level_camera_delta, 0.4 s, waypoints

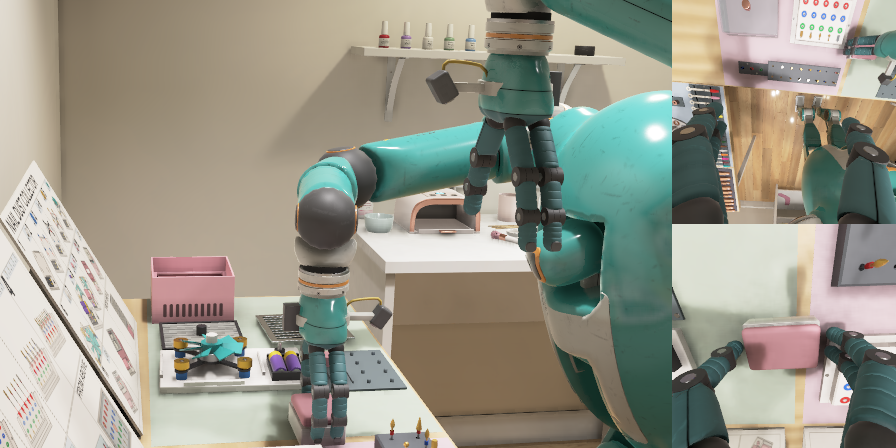R -3 450 1046, -1 100 1, 23 1 -97, 92, tips 0 -55 146, 12 54 147, -12 54 147. L 161 163 834, 0 100 0, -25 0 97, 126, tips 0 75 145, 12 -74 147, -12 -74 147. Base. Camera 481, 1 21 98, 100 -4 0

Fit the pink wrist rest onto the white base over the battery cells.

R500500500500500500484t500509500i500491500m500489500 B500500500
